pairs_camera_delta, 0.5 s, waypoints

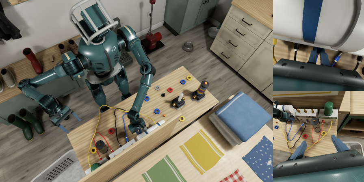R -380 206 1033, 53 71 46, -60 70 -40, 84. L 21 301 1221, 19 71 68, -84 48 -27, 13. Base. Camera 1264, -1 -50 -87

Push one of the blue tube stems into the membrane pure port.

R: position x=+2 y=+3 z=+0 rotation rx=+0.2 ry=-0.1 rz=+0.1 | L: position x=+11 y=+5 z=-5 rotation rx=-2.4 ry=+1.6 rz=-1.4 grip=-13 | base forward=+0 left=+0 turn_left=+0.0
